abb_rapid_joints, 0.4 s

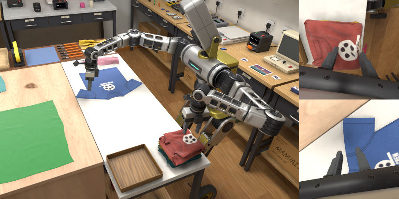R joints 101 34 -109 56 -78 77 -140, 609 -297 934, 14 0 -99, -35 -94 -5, 32. L joints 105 80 -92 137 -82 95 -47, 301 282 968, 6 0 -100, -97 24 -6, 51. Torso joints 368. Base. Camera 905 961 1767, -39 -71 -58, -89 45 5
T_ROB_R: MoveAbsJ [100.7,34.4,-108.7,56.1,-78.2,77.1,-139.6], vmax, fine, tool0;
T_ROB_R: g_MoveTo 32.1;
T_ROB_L: MoveAbsJ [105.1,80.4,-92.2,137.1,-82.0,94.7,-46.8], vmax, fine, tool0;
T_ROB_L: g_MoveTo 51.4;
Set_torso [367.5];
Set_base [0.0,0.0,0.0];

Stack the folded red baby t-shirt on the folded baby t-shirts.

T_ROB_R: MoveAbsJ [100.6,34.4,-108.7,56.0,-78.2,77.1,-139.6], vmax, fine, tool0;
T_ROB_L: MoveAbsJ [107.7,76.6,-95.8,130.6,-81.9,94.1,-65.2], vmax, fine, tool0;
T_ROB_L: g_MoveTo 60.4;
